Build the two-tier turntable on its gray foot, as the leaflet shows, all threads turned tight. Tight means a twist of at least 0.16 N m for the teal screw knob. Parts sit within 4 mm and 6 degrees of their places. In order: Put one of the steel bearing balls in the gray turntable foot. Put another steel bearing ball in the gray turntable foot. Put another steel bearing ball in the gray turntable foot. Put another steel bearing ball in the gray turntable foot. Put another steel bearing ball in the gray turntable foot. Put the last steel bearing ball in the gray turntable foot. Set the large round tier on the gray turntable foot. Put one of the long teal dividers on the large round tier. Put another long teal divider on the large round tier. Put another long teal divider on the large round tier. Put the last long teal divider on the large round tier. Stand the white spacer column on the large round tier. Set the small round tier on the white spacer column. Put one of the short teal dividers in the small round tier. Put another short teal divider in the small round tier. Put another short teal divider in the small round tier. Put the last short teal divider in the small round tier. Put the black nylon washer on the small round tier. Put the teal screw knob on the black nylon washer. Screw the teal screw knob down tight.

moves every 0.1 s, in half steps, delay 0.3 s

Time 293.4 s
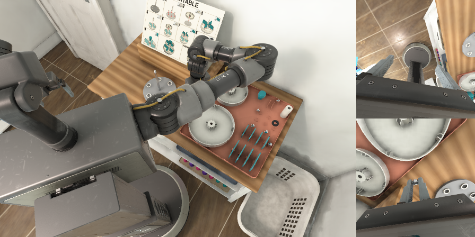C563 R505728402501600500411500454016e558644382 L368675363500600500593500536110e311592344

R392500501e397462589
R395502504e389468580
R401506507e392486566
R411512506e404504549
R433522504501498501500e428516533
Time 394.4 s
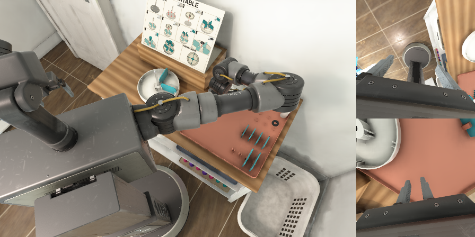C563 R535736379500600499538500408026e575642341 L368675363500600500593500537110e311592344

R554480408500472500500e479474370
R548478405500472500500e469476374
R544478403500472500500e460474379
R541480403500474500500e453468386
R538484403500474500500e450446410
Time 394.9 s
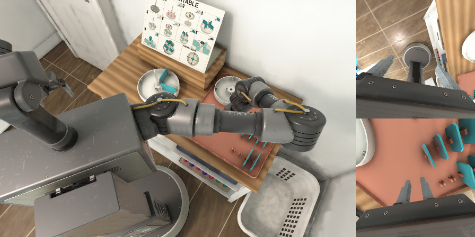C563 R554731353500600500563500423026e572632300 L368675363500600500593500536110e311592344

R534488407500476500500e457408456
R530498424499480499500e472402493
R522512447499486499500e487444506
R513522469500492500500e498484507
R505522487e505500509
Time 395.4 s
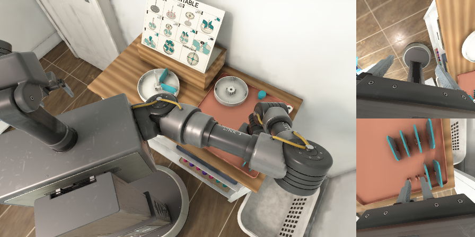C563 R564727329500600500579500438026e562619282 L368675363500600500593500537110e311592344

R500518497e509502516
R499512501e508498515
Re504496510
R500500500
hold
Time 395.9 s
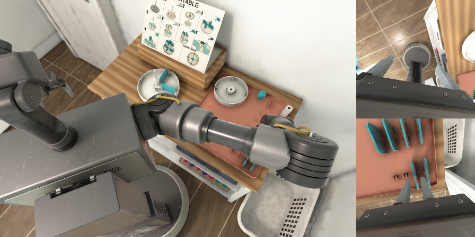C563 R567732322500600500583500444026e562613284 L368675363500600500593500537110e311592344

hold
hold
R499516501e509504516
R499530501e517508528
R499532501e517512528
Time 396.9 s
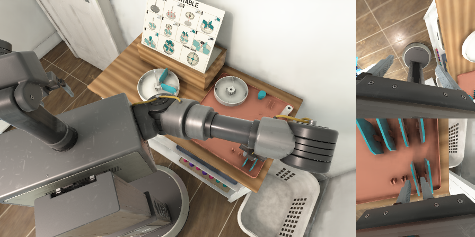C563 R567739322500600500583500444026e566615291 L368675363500600500593500537110e311592344

hold
hold
R500500500500500500474
hold
hold
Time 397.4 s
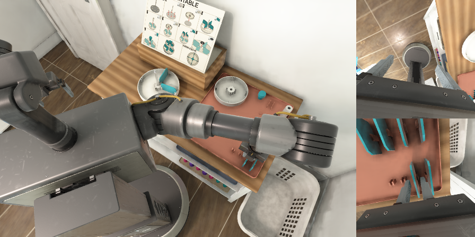C563 R567740322500600500582500443026e567615293 L368675363500600500593500537110e311592344

hold
hold
hold
R500496500
R500480500
R499464501e491458514
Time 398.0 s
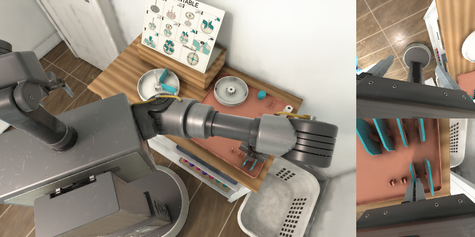C563 R567740322500600500582500443003e567615293 L368675363500600500593500536110e311592344

R496456504500498500500e490444528
R492452515500494500500e489446529
R482456543500488500500
R473462568500484500500
R466474588500480500500
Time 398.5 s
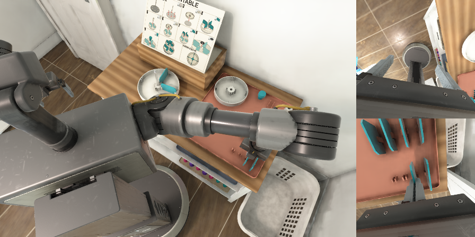C563 R566734322500600500583500444003e565607297 L368675363500600500593500537110e311592344

R462482597500476500500
R457492599500474500500
R456500600501476501500
R453506600501478501500e519536583
R450512600500478500500e519548586
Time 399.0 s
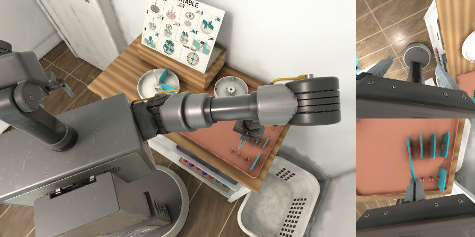C563 R558724344500600499592499460003e567600318 L368675363500600500593500537110e311592344

R449516598500478500500
R447518597500478500500
R445518594501480499500
R441516589501480499500
R437512588500480500500
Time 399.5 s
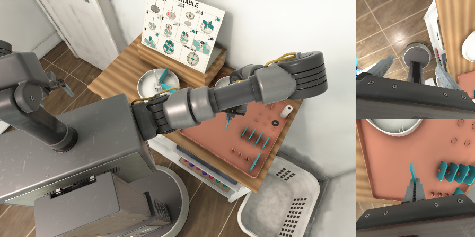C563 R544727371500600499598500481003e571613342 L368675363500600500593500536110e311592344

R432510586500480500500
R428506584500480500500
R430502577501482499500
R441498562501486499500
R456498543500490500500e472540553
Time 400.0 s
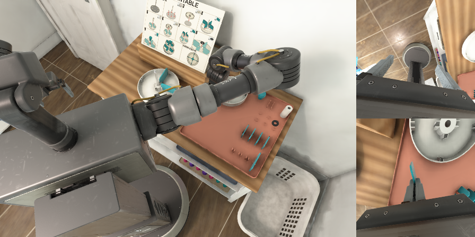C563 R529731393500600500600500498003e570632360 L368675363500600500593500536110e311592344

R463496534500490500500e474512546
R462494535501490499500e474502546
R454492542500490500500e465492556
R440486552500486500500e452486569
R429476562501482499500e440480577
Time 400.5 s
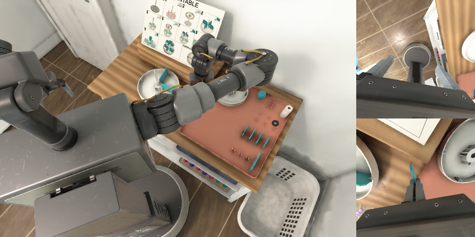C563 R514730408500600500599500511003e562648376 L368675363500600500593500536110e311592344

R421470561501478499500e430474580
R417464560500478500500e427466572
R414458554500478500500e423456567
R414454548500476500500e419444560
R413452544501474501500e418434550
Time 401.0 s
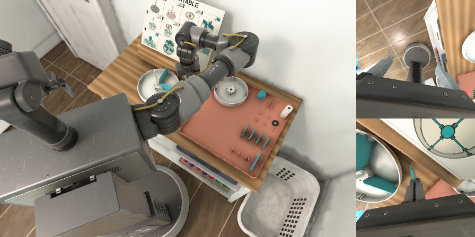C563 R497726422500600500597500526003e548644395 L368675363500600500593500537110e311592344

R409450540501472501500e415428543
R405454535500468500500e405424538
R407464525500466500500e405434530
R409478516501464501500e415458523
R418494502501464501500
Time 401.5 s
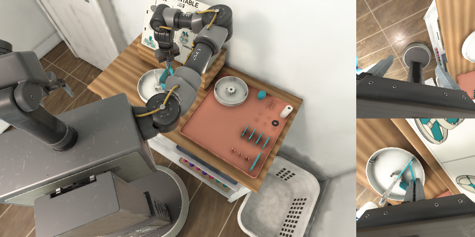C563 R473713435500600500588500548003e525628410 L368675363500600500593500537110e311592344

R434510487500462500500
R450522475500462500500
R465534464500464500500
R476542462499468501500
R487546468499476501500
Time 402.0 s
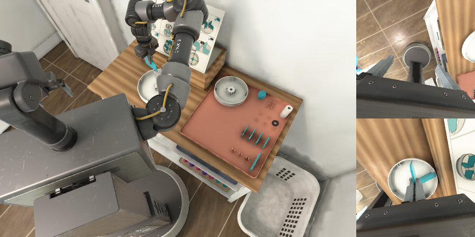C563 R450709438501600500566499575003e503619416 L368675363500600500593500536110e311592344

R495544477500484500500
R498532489
R499522496
R501512499
R501506499
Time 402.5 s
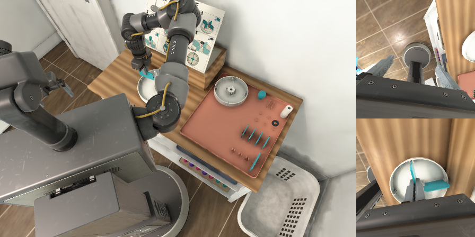C563 R444720429501600500544500590003e498625419 L368675363500600500593500536110e311592344

R500502500
hold
hold
R500508500500498500500
R501516499
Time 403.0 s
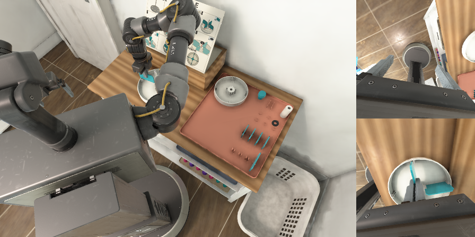C563 R444724429500600500544500590003e497627419 L368675363500600500593500537110e311592344

R500522497
R499524499
R500524500
R500520500
R501516499
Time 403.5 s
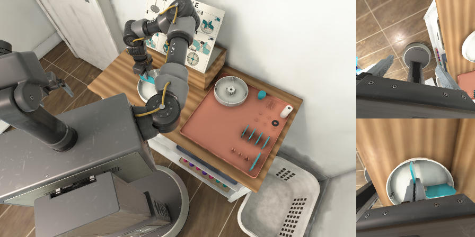C563 R444728429500600500543500590003e497629420 L368675363500600500593500537110e311592344

R501510499
R500504500
hold
hold
R499500499499498501523
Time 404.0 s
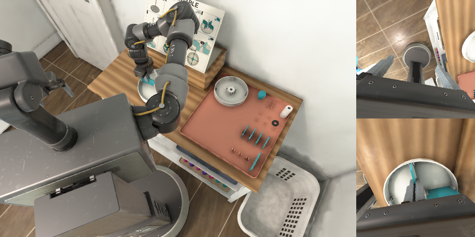C563 R444732429500600500543500590003e496633420 L368675363500600500593500536110e311592344

Re497494500
R500500500500500500500
hold
R500496500
R500480500
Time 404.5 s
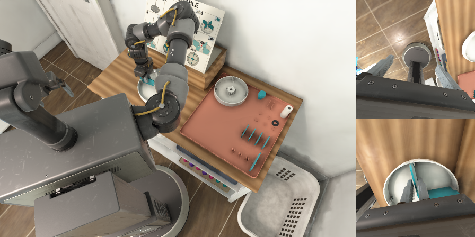C563 R444732428500600499542501591022e496633420 L368675363500600500593500537110e311592344

R503464500500502500500
R511456506500506500500
R523456514500512500500
R544466522500522500500
R564480526500528500500
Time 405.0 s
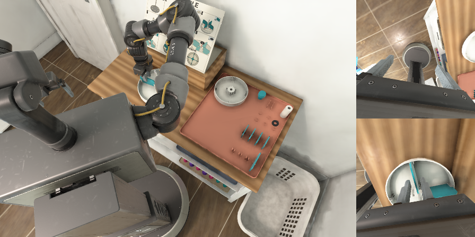C563 R445727429500600500544500590026e497630420 L368675363500600500593500536110e311592344

R578494521500534500500
R587500512500536500500
R592508494500536500500
R599514478500536500500e588508460
R598520465500532500500
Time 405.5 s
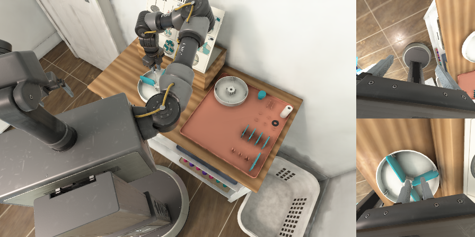C563 R463721435500600500567500574026e515627414 L368675363500600500593500536110e311592344

R594520455499530499500
R592520446499528499500
R587518445501526499500
R588518439501528499500
R584516434500526500500
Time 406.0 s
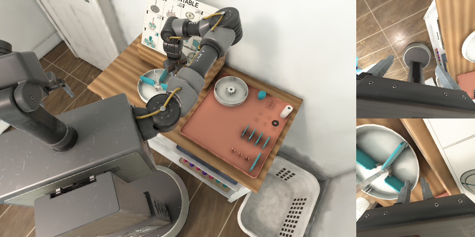C563 R489726425500600500586500551026e539631402 L368675363500600500593500536110e311592344

R581512432500526500500
R581510429500526500500
R577510427499524499500
R574508424497524500500
R572506421499524501500
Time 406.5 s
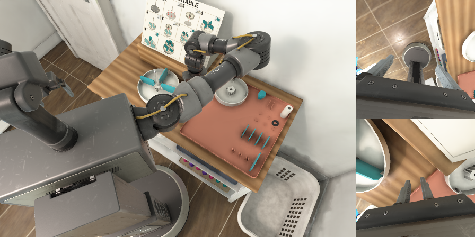C563 R512730407500600501596500527026e561639378 L368675363500600500593500536110e311592344

R573504420500524500500e544514382
R572500418500524497500e534494383
R568496417499524499500e525474385
R563496415500526500500e515456386 Le501498501
R563496412499526499500e507446388
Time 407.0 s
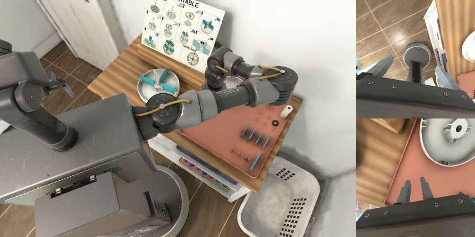C563 R531731388499600500600501507026e573645353 L368675363500600500593500536110e311592344

R562492414499524499500e498454388
R558490412500524500500e488470381
R555490409500524500500
R554490408500524500500
R552490406500524500500
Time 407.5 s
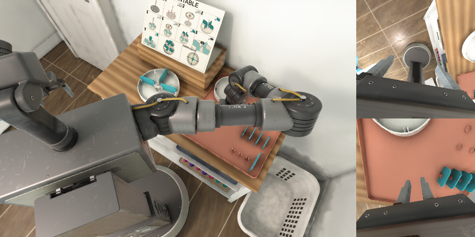C563 R548730365500600500599500483026e576635321 L368675363500600500593500536110e311592344

R550490403500524500500e456484386
R545490404500524500500e453472404
R544492406500524500500e456432440
R545498410500522500500e466390490
R541502417500520500500e478392523
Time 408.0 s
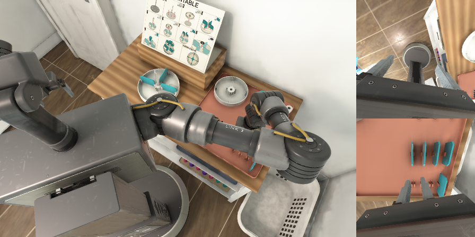C563 R563727339500600500592500461026e568628289 L368675363500600500593500536110e311592344

R533512435499516499500e490436525
R522522459501510499500e501482516
R511524479e506500513
R502520493500502500500e509504513
R499512499e509502516
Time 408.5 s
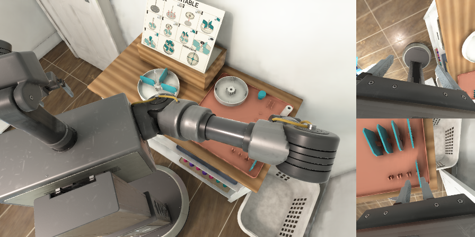C563 R573728318500600500584500445026e560607285 L368675363500600500593500537110e311592344

R499506501e506498516
hold
hold
hold
hold
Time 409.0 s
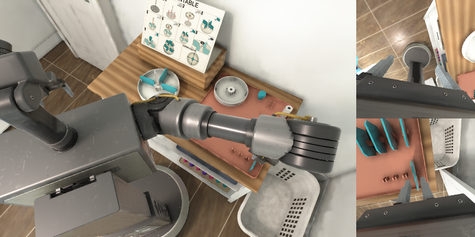C563 R574732316500600500583500444026e562607289 L368675363500600500593500536110e311592344

R501516501e511508517
R500532503e520516531
R500532503e517520522
R501526501
R500518500
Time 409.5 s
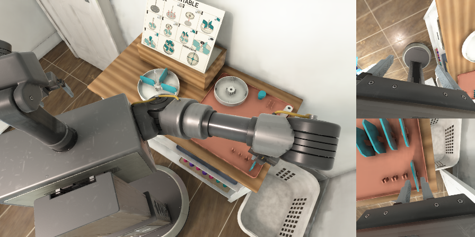C563 R574736316500600500583500444026e564609293 L368675363500600500593500537110e311592344

R499510499499502499500
hold
R499500501500500500500
hold
hold
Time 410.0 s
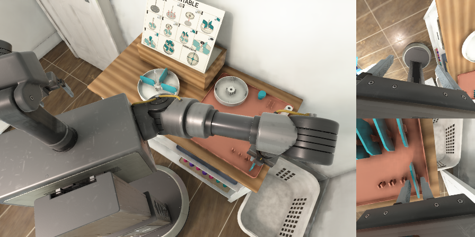C563 R574740317500600500582499443026e566613294 L368675363500600500593500537110e311592344

R499500499500500500474
hold
R500500500
hold
hold
hold
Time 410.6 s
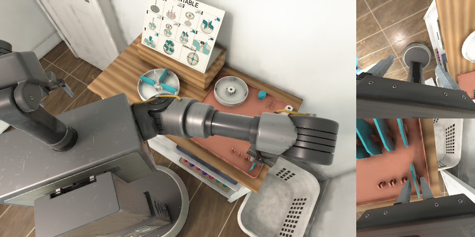C563 R574740317500600500582500443019e566613294 L368675363500600500593500537110e311592344

R500496500
R500482500
R499464501
R497454506500496500500
R494452514500488500500e488450522
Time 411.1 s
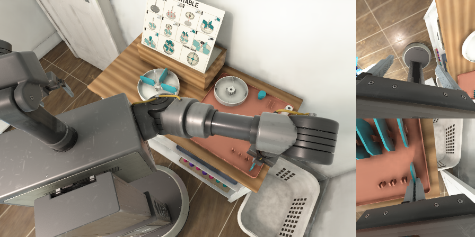C563 R574739317500600500582500443003e566612294 L368675363500600500593500536110e311592344

R484458533500474500500e495450551
R473468554500460500500
R467476574500448500500
R464480582501440501500
R461486587501436501500
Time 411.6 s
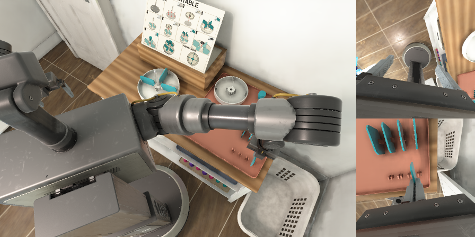C563 R571727324501600500592499460003e563599303 L368675363500600500593500537110e311592344

R456492589500438500500
R456498591500438500500
R456504591500438500500
R451508591500436500500e517534572
R448512591500436500500e518542570
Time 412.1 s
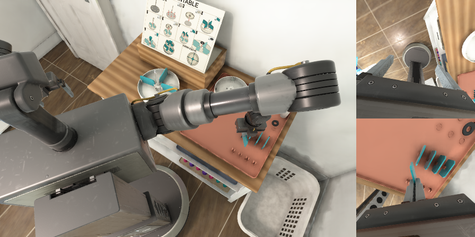C563 R561724345501600500599499512003e565597318 L368675363500600500593500537110e311592344

R444514589500438500500
R439516588500438500500
R434518582500438500500
R430518577500438500500
R425518572500438500500
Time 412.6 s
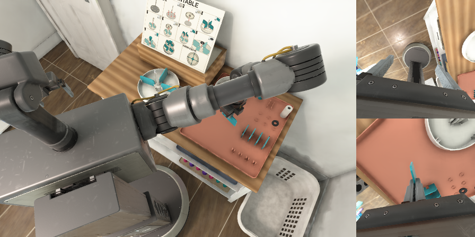C563 R546727370501600500575500566003e569606338 L368675363500600500593500537110e311592344

R419516566500438500500
R415512561500438500500
R415510556500440500500
R436504540501454499500
R461500522501472499500
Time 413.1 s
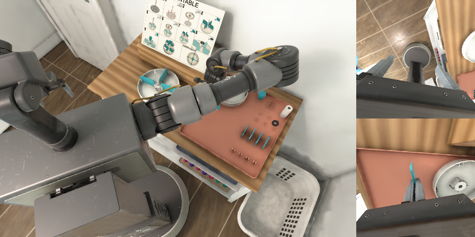C563 R526731390500600500525500597003e570629359 L368675363500600500593500536110e311592344

R468498513500480500500
R470498509500482500500e482518530
R470500511500480500500e480502534
R470498514500480500500e480496534
R461494514499474501500e473496541
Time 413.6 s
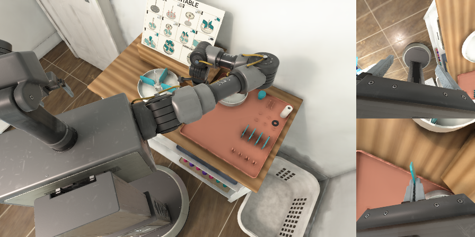C563 R511732398500600500491500600003e564650372 L368675363500600500593500536110e311592344

R451488515500466500500e466486552
R444484516500462500500e456486559
R433472512500458500500e452476563
R418454505500450500500e434454576
R409434499500444500500e424436577
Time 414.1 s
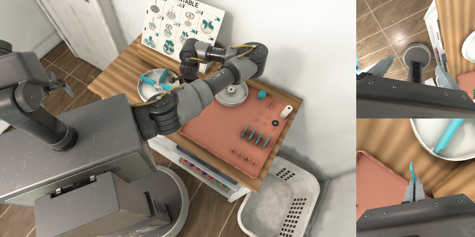C563 R501731402500600500465500594003e557649384 L368675363500600500593500536110e311592344

R408422492500448500500e416418568
R411434489500456500500e411408560
R414458497497462500500e403414551
R410488511497468500500e394434548
R407518523499474501500e395472545
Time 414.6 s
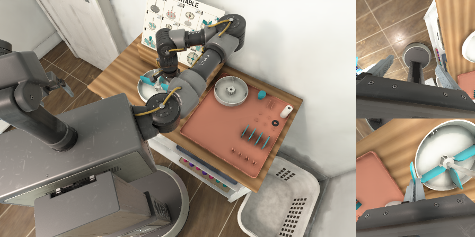C563 R478715402500600501426499568003e538635402 L368675363500600500593500537110e311592344

R415536526500478503500
R438544521501484501500
R464540514501492501500
R484530506
R496520501
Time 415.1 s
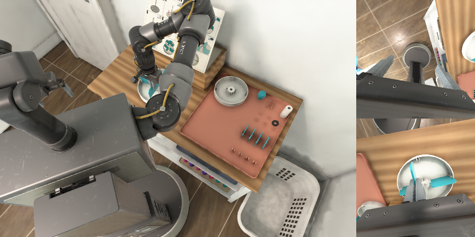C563 R455717406501600499411501546003e511622415 L368675363500600500593500537110e311592344

R499512499
R500506500
hold
R500500500
hold
